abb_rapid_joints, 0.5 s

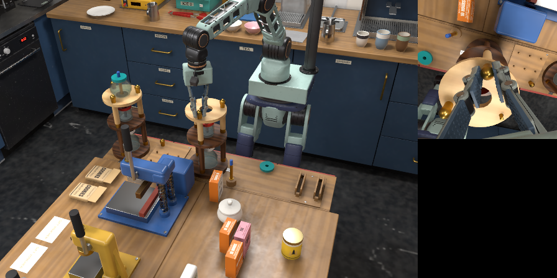R joints 4 32 -17 70 9 79 -51, 579 -142 313, 1 0 -100, 52 -86 0, 20. Torso joints 422. Base. Camera 1775 402 1172, -74 -31 -60, -37 93 -3
MoveAbsJ [4.2,32.0,-16.7,70.0,9.0,78.9,-51.2], vmax, fine, tool0;
g_MoveTo 19.9;
Set_torso [421.7];
Set_base [0.0,0.0,0.0];

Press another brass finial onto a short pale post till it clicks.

MoveAbsJ [4.3,33.0,-16.4,71.4,9.1,76.8,-51.3], vmax, fine, tool0;
g_MoveTo 0.0;
Set_torso [420.9];
Set_base [-0.1,0.2,0.0];
